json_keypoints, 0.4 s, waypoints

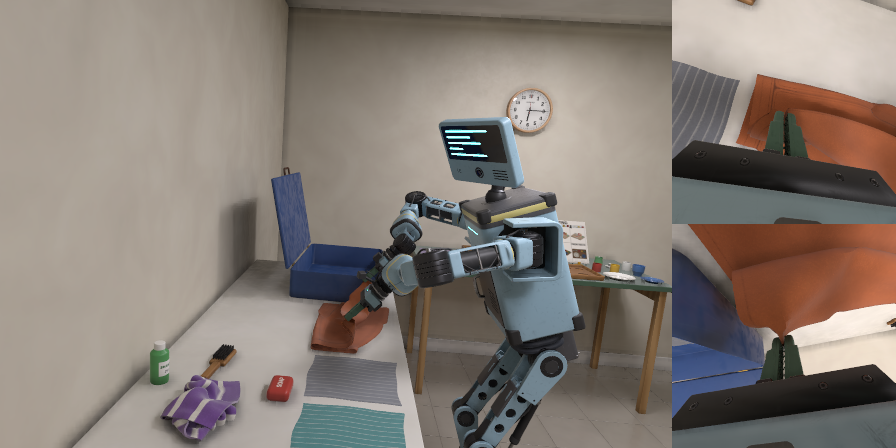R 507 -192 149, 69 -1 -72, 0 100 -1, 4. L 558 135 102, 69 1 -73, 2 -100 0, 4. Base. Camera 529 1685 662, 6 -99 -16, -100 -7 6
{"right": {"points": [424.6, -191.5, 235.9, 507.5, -204.5, 149.2, 507.4, -180.2, 148.9]}, "left": {"points": [475.7, 133.1, 189.4, 558.4, 122.7, 102.2, 557.9, 146.7, 102.2]}, "base": [0.0, 0.0, 0.000]}

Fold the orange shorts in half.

{"right": {"points": [461.3, -191.8, 271.7, 545.5, -205.5, 186.4, 545.5, -179.7, 186.1]}, "left": {"points": [498.9, 134.3, 210.7, 582.8, 126.0, 124.7, 582.4, 145.9, 124.7]}, "base": [0.2, 0.0, 0.000]}
